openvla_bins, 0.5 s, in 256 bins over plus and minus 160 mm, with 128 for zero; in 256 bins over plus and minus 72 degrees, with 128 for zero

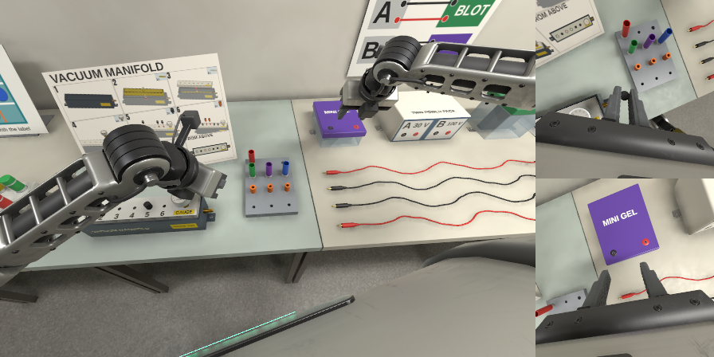R 227 -172 584, 2 15 99, 100 3 -2, 50. L -112 6 471, 24 16 96, 87 39 -28, 13. Base. Head -18 54. Camera 537, 0 -59 -81

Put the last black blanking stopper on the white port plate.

128 128 128 128 128 128 115 45 130 108 128 115 108 1 128 128 128 128 128
